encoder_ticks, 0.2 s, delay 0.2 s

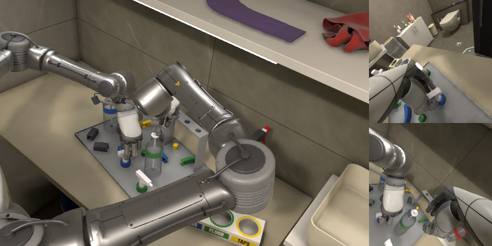R joints 96 44 -76 103 -114 62 -118, 598 49 253, 8 6 -99, 88 46 10, 26, tips 15 29 134, 25 72 135, 7 71 136, -11 43 71. L joints 63 61 -67 112 102 -62 -46, 563 179 73, 3 12 -99, 21 97 12, 25, tips 15 -31 134, 25 -72 136, 7 -72 135, -11 -44 71. Torso joints 716. Base. Camera 29 -606 976, 55 55 -63, 75 -65 10
3138,2545,1182,3221,753,2756,700,26,15,29,134,25,72,135,7,71,136,-11,43,71,2763,2739,1288,3319,3204,1340,1529,25,15,-31,134,25,-72,136,7,-72,135,-11,-44,71,716,0,0,2048

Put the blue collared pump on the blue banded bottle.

3138,2545,1182,3221,752,2757,700,26,15,29,134,25,72,135,7,71,136,-11,44,71,2763,2739,1288,3319,3204,1340,1529,11,17,-37,134,25,-63,136,7,-63,136,-11,-44,72,716,0,0,2048
